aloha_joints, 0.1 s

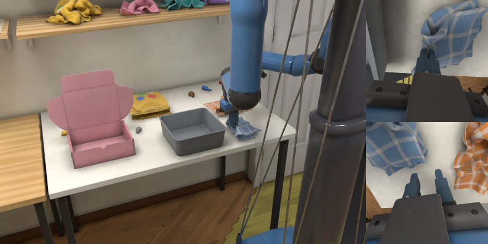R joints -30 10 79 0 -89 -67, 441 -8 864, 0 0 -100, 99 12 0, 30. L joints -20 -10 96 6 -83 20, 349 88 834, 0 -12 -99, 0 -99 12, 2. Torso joints 817. Base. Camera -831 763 1584, 82 -31 -48, -37 -93 -3
[-0.358, -0.175, 1.667, 0.113, -1.450, 0.346, 0.02, -0.525, 0.176, 1.377, -0.005, -1.553, -1.165, 0.32, 0.817, 0.000, 0.000, 0.000]

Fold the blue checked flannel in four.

[-0.321, -0.180, 1.669, 0.158, -1.439, 0.304, 0.00, -0.547, 0.195, 1.303, -0.005, -1.498, -1.186, 0.32, 0.817, 0.000, 0.000, 0.000]
